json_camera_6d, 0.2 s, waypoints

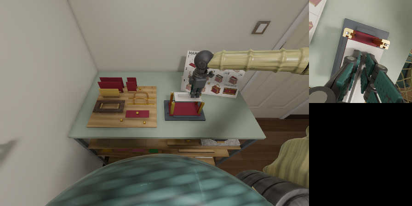R 244 -54 763, 7 62 78, 0 78 -62, 13. Base. Head -10 51. Camera 731, 0 -63 -78
{"arm": {"position": [0.244, -0.054, 0.763], "rotation": [0.997, -0.048, -0.055, 0.003, 0.783, -0.621], "gripper": 0.013}, "base": [0.000, 0.000, 0.000], "head": [-0.173, 0.889]}

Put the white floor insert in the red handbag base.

{"arm": {"position": [0.245, -0.053, 0.764], "rotation": [0.996, -0.059, -0.068, 0.004, 0.783, -0.622], "gripper": 0.000}, "base": [0.000, 0.000, 0.000], "head": [-0.173, 0.889]}
